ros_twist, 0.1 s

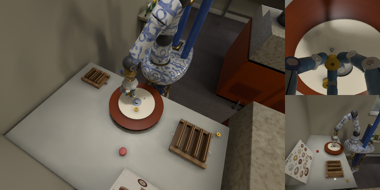R 405 -41 118, 1 0 -100, -54 84 0, 20, tips 0 -18 145, 16 9 145, -15 8 145. Base. Camera 819 199 810, -53 -20 -82, -46 88 8

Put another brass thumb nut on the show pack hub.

twist: {linear: {x: -0.001, y: -0.008, z: -0.045}, angular: {x: 0.00, y: 0.00, z: 0.00}}
gripper: {position: 0.005}
thumb: {thumb_x: 0.000, thumb_y: 0.000, thumb_z: 0.000}
index: {index_x: 0.000, index_y: 0.000, index_z: 0.000}
middle: {middle_x: 0.000, middle_y: 0.000, middle_z: 0.000}
cmd_vel: {linear: {x: 0.000, y: 0.000}, angular: {z: 0.00}}
